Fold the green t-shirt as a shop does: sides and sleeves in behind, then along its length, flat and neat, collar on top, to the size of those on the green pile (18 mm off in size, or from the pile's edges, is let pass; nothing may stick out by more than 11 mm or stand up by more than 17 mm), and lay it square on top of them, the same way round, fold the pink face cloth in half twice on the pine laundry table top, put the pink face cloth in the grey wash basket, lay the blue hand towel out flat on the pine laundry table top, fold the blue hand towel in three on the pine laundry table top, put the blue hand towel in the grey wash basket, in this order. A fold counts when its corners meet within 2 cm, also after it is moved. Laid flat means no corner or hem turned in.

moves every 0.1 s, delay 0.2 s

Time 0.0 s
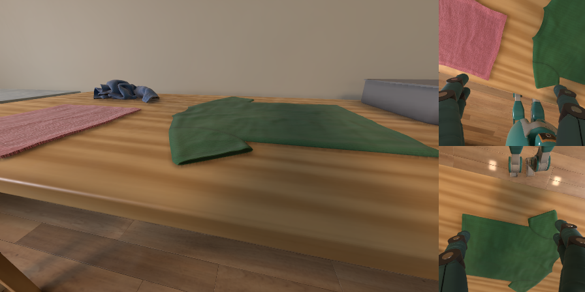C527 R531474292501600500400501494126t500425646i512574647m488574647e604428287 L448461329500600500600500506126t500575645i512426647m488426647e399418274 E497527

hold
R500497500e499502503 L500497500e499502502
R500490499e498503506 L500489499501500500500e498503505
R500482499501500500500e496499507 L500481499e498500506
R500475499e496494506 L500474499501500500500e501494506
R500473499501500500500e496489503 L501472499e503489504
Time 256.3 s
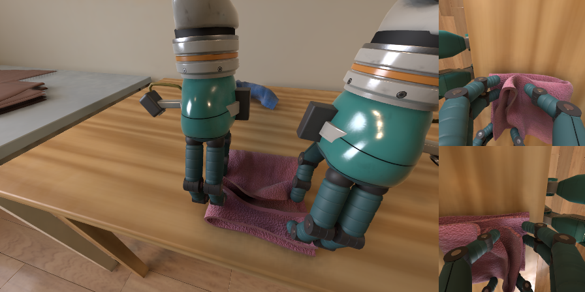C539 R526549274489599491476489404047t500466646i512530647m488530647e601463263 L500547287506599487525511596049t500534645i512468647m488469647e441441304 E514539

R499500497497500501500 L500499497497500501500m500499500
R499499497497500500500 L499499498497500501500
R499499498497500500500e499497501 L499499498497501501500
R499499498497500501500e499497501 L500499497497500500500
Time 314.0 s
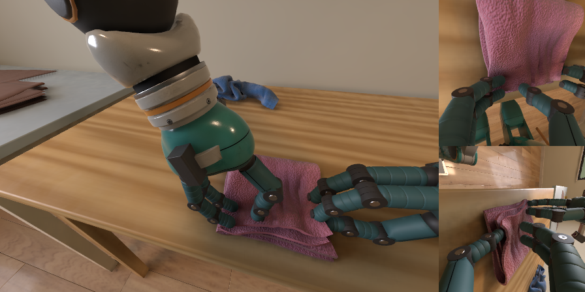C539 R532548273421557520444418514024t500479645i512520647m488520646e631477221 L508549276539591490589459478020t500519645i512482647m488482647e426457306 E514539

hold
R500500500
hold
hold
R501500500t500505500i500495500m500495500
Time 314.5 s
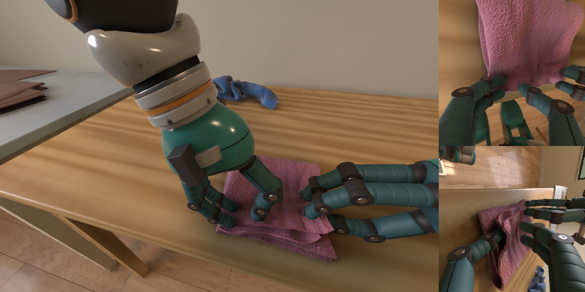C539 R531548273421557520444418514024t500479645i512520647m488520646e630477223 L508549276539591490589459478020t500519645i512482647m488482647e426458306 E514539

hold
R502500500i500495500
R502500500t500505500i500494500m500495500
R502500499t500505500i500495500m500495500
R502500499i500495500
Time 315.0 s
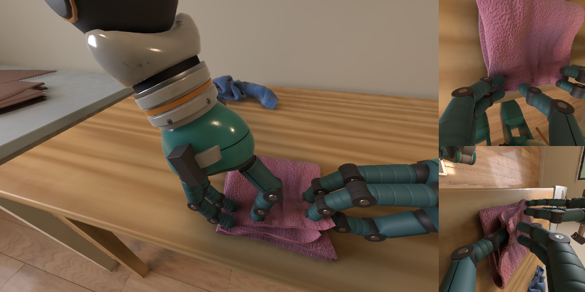C539 R532548273421557520444418514012t500485645i512514647m488515646e630477222 L508549276539591490589459478020t500519645i512482647m488482647e426458306 E514539

R502501500t500505500i500494500m500495500
R502502500t500505500i500494500m500495500
Ri500494500m500495500
R501501500t500505500i500494500m500495500
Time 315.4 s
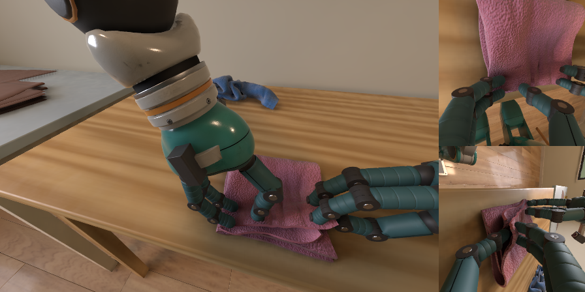C539 R533548272421557520444418514002t500490646i512508647m488509647e631477221 L508549276539591490589459478020t500519645i512482647m488482647e426457306 E514539

Rt500506500i500493499m500495500 Li500499500
Rt500504500i500492499m500494500
Rt500502499m500493499
Rt500506497i500494497m500496498
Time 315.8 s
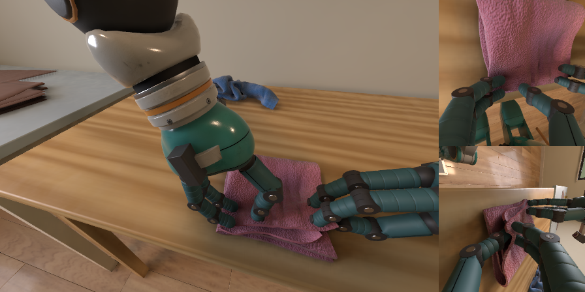C539 R533548273421557520444418514000t500490648i512507649m488507648e631477220 L508549276539591490589459478020t500519645i512482646m488482647e426457306 E514539

Rt500511496i500491496m500493497
Rt500515494i500490495m500492496
Rt500515494i500488495m500490496
R503499499 Li500498501
R506498497
R505496497
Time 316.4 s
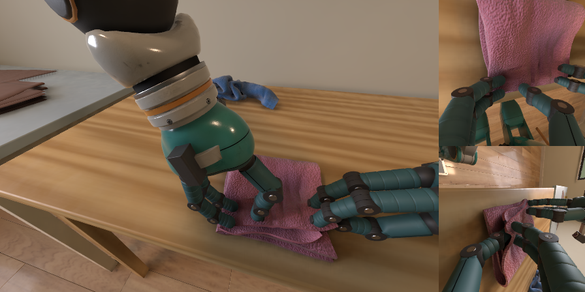C539 R533548272421557520444418514000t500490647i512506649m488506648e631477220 L508549276539591490589459478020t500519645i512482646m488482647e426458306 E514539

R503494498
R502492498
R500492498
R500495499
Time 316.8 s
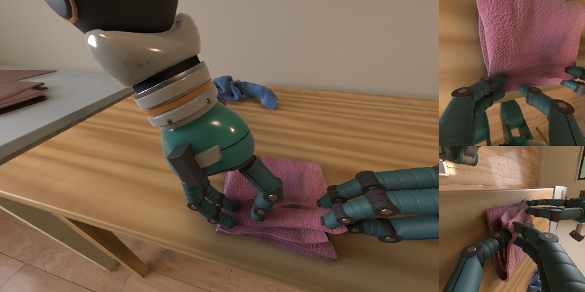C539 R535546271421557520444418514000t500490647i512506649m488506648e632475217 L508549276539591490589459478020t500519645i512482647m488482647e426458306 E514539

hold
hold
hold
R499500500t500511495i500490495m500493496
R497500500t500501497i500500497m500502498
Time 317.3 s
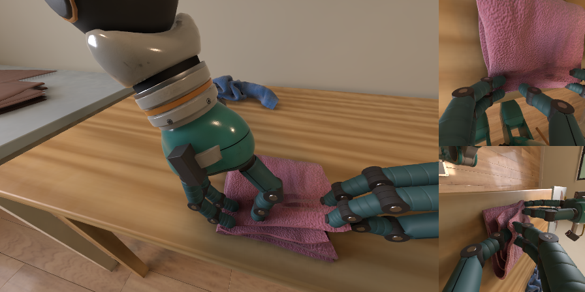C539 R535544271421557520444418514000t500491647i512506649m488506648e632474217 L508549276539591490589459478020t500519645i512483647m488482647e426458306 E514539

R496500501t500490498i500512498m500512499 Li500497501
R496500501t500486499i500515498m500515499
R496500501t500486500i500515500m500514500
R496499500t500492500i500509500m500508500 Li500497500
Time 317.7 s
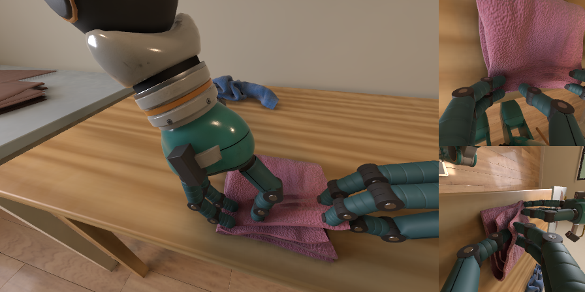C539 R533544271421557520444418514018t500481645i512516646m488517647e632474219 L508549276539591490589459478020t500519645i512482647m488482647e426458306 E514539

R497498500t500498500
R498498500i500501500
R498498501 Li500497501m500498502
R498498501
